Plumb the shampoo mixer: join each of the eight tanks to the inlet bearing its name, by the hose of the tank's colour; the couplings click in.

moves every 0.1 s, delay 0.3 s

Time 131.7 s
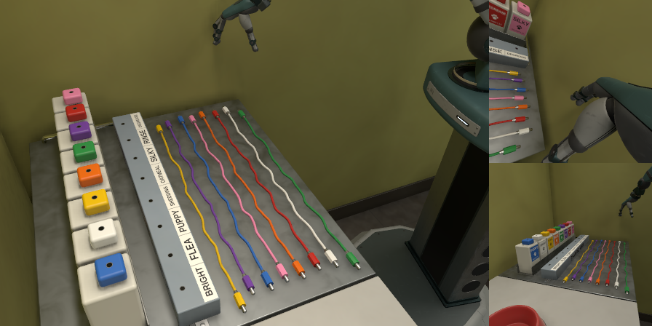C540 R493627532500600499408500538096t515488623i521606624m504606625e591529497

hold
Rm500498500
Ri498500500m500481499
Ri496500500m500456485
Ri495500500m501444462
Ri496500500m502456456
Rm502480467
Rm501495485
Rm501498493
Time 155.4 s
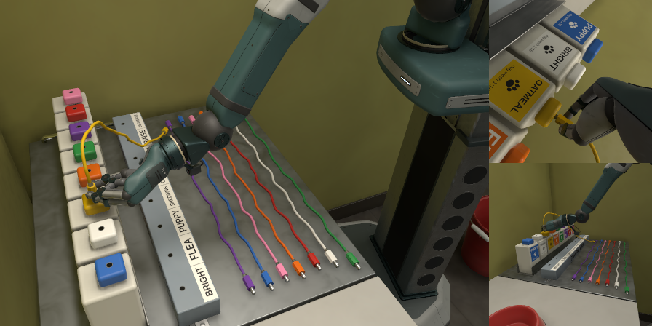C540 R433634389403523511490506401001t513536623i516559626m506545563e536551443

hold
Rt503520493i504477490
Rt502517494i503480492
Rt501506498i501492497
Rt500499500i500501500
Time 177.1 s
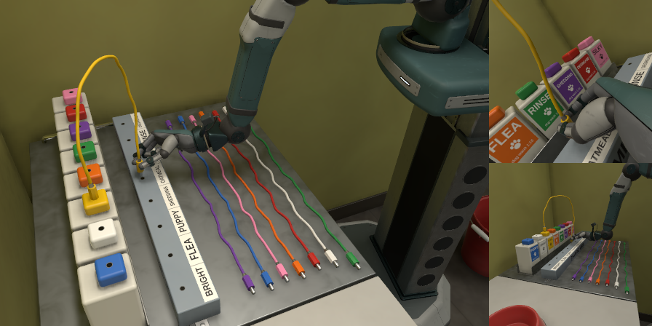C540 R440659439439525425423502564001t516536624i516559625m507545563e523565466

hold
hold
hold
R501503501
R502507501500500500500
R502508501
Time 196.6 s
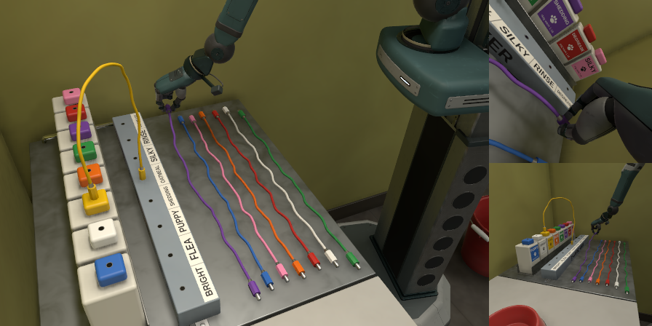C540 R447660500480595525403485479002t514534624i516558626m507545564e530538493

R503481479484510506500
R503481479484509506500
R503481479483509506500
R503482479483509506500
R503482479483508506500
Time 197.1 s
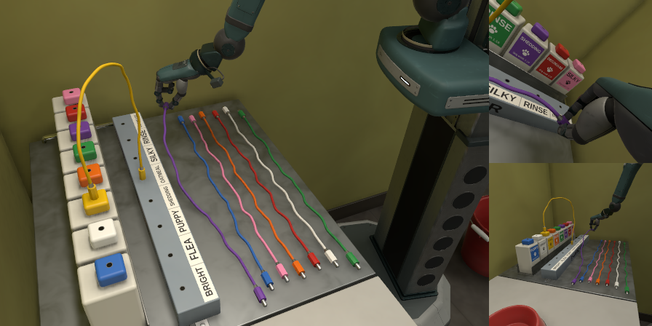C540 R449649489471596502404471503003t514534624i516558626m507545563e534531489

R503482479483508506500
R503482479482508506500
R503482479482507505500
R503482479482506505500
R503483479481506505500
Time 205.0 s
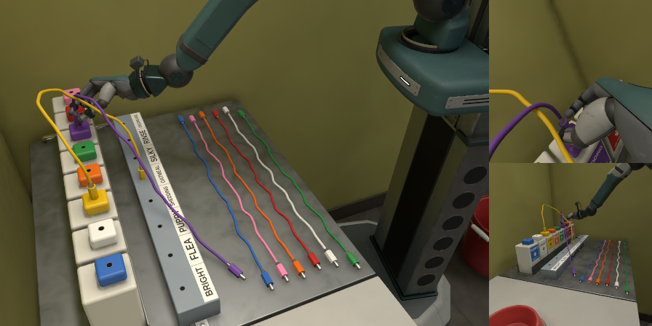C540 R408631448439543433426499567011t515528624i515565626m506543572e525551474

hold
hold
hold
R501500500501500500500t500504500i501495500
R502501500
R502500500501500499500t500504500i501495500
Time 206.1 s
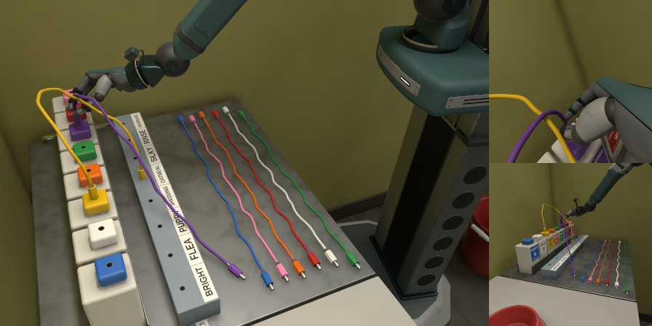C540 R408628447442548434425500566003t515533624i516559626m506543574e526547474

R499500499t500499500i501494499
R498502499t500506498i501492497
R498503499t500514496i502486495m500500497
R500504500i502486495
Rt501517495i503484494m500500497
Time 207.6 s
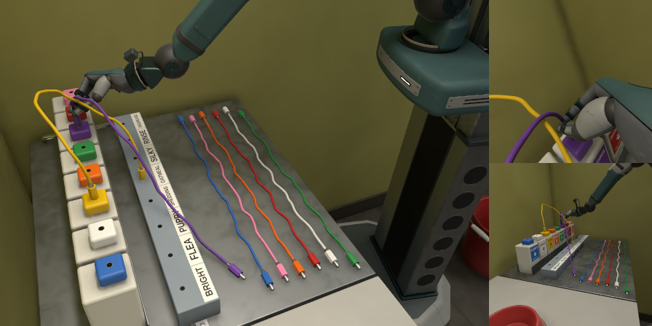C540 R408628447442547434425500566000t516536625i517551626m507544566e526548473

R500506502m500501499
R499508502
R499510502
R499512502
R500514502
R500517501
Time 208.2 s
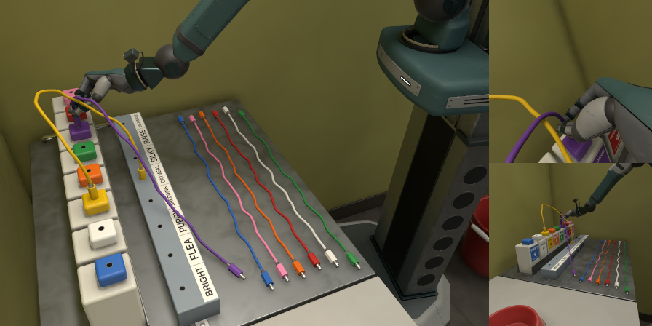C540 R408628447441547434425500566000t516536625i517551626m507545563e526549473

R500520501
R500523501
R500522501
R502522501
hold
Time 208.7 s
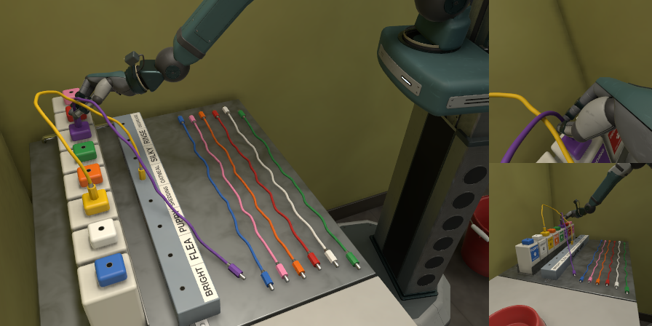C540 R407630447441546434425499566000t517536625i517550625m507545563e525551473

R502517501
R503505501
R502497501
R502496501
hold
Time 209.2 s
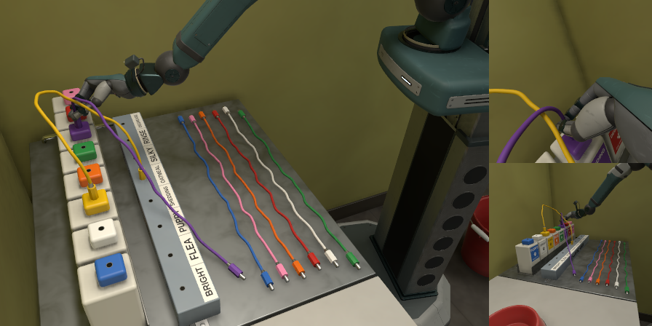C540 R407631447441545433425499566000t519537625i518549625m507545563e525552473

hold
hold
hold
R502497501
Rt499521491i503482491m500500502
R502496501t498505497i500499498m500499506
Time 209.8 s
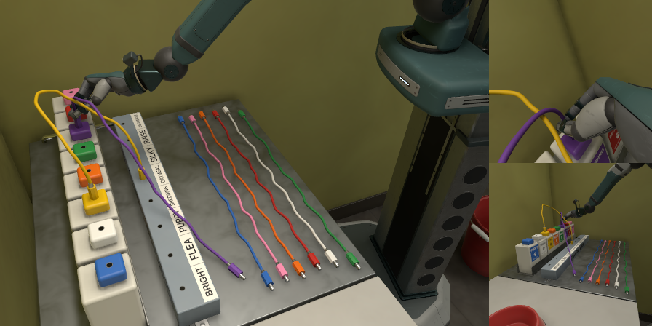C540 R407630447442547434425500566000t518537625i517549625m507545563e526550473

R503495502t497492500i498515501m500497509
R507494507500501500500t497487500i498518500m500499508
R514495512t498486501i498519500m500500506
R524501512500501500500t499492501i499509500
R533507510t500498500i500502500
R543512508t500501500
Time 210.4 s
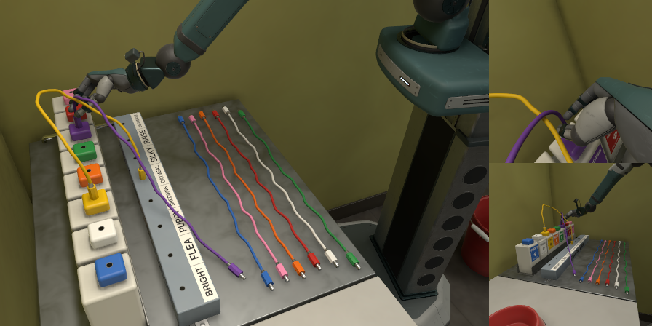C540 R409628449441547434425500567008t516530624i516563625m507543572e526548474

R550516506500500500500i500498500
R553520504
R553521501500499500500
R553522499
R553521497502498499500
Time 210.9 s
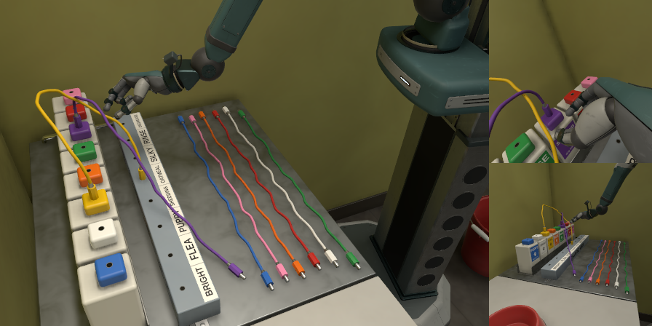C540 R429634454441547435426500567015t515526624i515568625m507543574e530539476

R553519492504496499500
R551517487507494498500
R546514481510491497500
R539510476513488497500
R530505472515487497500
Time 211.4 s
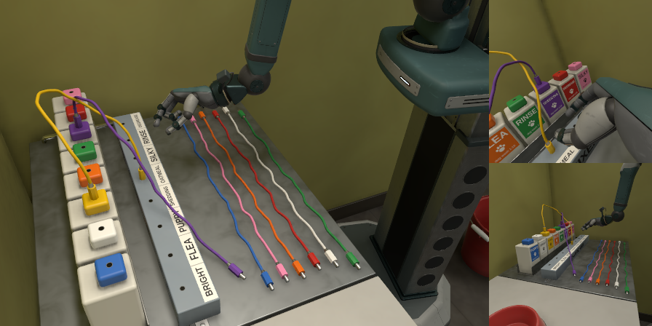C540 R456644453444550434423498564014t515526624i515567625m507543574e532536474

R522502471515486497500
R519501472514486497500
R518500472514486497500
R518500472514486497500
R517500473513486498500
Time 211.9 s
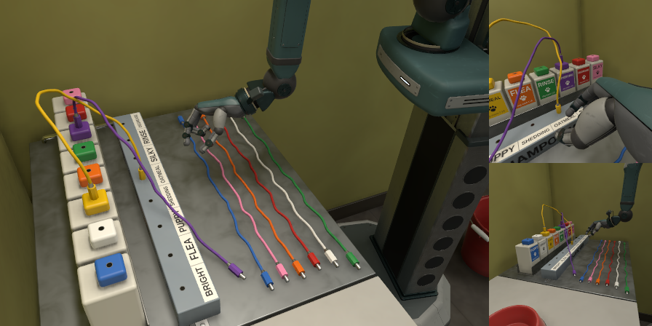C540 R473648442460568439412489545014t515526624i515567625m507543574e535532468

R516501473513485498500
R515501472513485499500
R514502472513485499500
R513503471513485499500
R511504471512484499500
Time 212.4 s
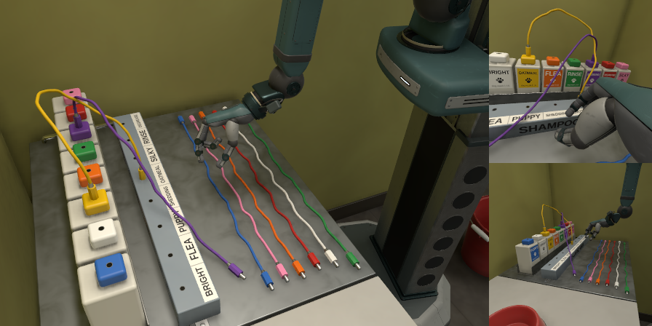C540 R483649429477583449403484518014t515526624i515567625m507543574e541526461

R510505470512484500500
R508506469512484500500
R507507469512484500500
R505508469511484500500
R505508469511484500500
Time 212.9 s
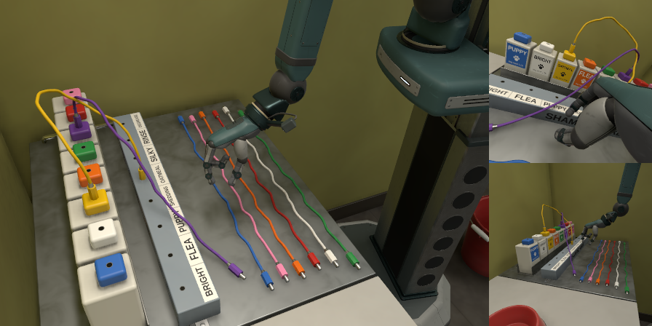C540 R489652415489593465402484487014t515526624i515567625m507543574e546524454

R505508468511484500500
R505508468511484501500
R505508469511484501500
R506509469511483501500
R506511468510483501500
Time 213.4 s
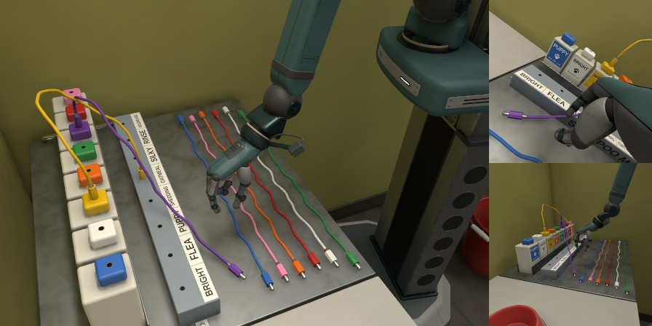C540 R492656400496598483410489458014t515526624i515567625m507543574e548527446

R506514469510484501500
R505521472509485501500
R504527477507488501500
R503528486504493501500
R502524494
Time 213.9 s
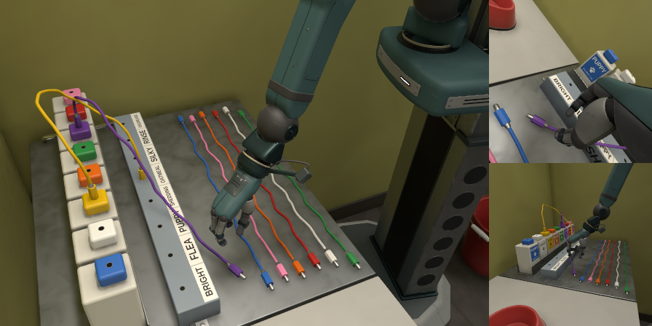C540 R495662386496600501426498432014t515526624i515567625m507543574e549533438

R501514499
hold
hold
hold
R500506500
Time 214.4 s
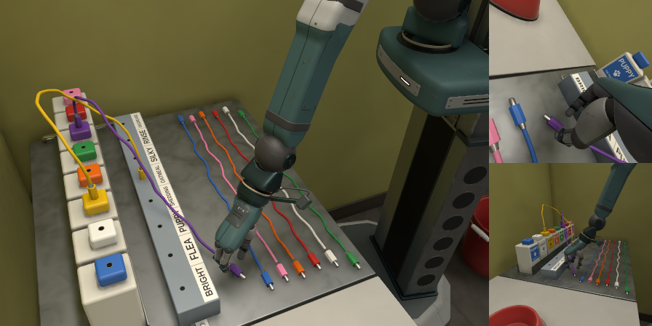C540 R495673381495600506433501426014t515526624i515567625m507543574e547544432

R500513500499500501500
R500515500
R500513500
R500507500
hold
hold
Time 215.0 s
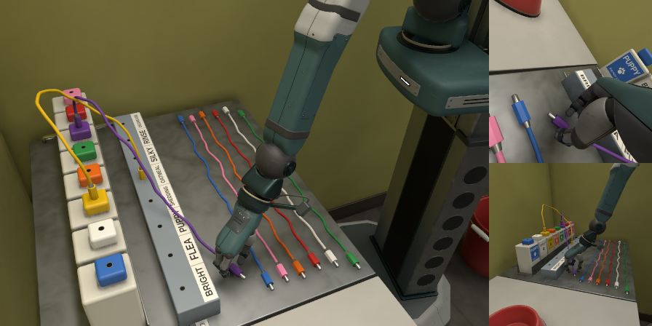C540 R495678381494600505433500426014t515526624i515567625m507543574e547547431

Rt500505500i500496500
hold
Ri500496500
Rt500504500i500496500
Rt500504500i500496500
Rt500504500i500496500
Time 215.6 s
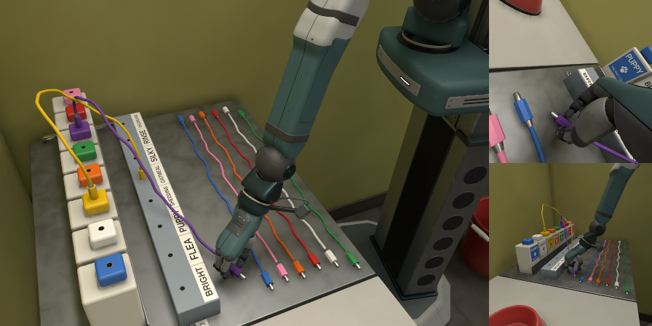C540 R495679381494600505433500426009t515530624i515564625m507543574e546549431

Rt500505500i501495500
Rt500501499i500498499
Rt500505498i501495498m500500499
Rt501509497i501492497m500500497
R500500500500501499500
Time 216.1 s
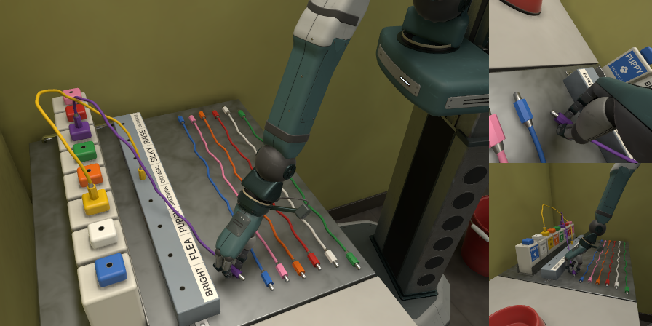C540 R495679381494600505433500426003t515534625i516560626m507543574e546549431

R499500501498506496500m500500497
R499500502495512493500i501492498m500500497
R499500502493515492500m500500497
R499500502491516493500m500500497
R499500502491516494500
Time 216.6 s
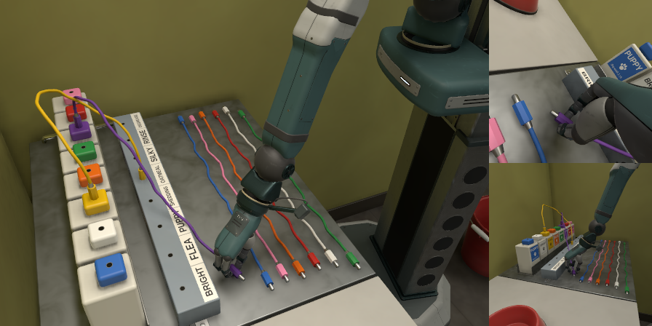C540 R495679381498600503429501430002t515535624i516560625m507544571e546549431

R499500502490516494500m500500497
R499500502491514495500
R499501502492512496500
R500501502m500500497
R500500501498503499500
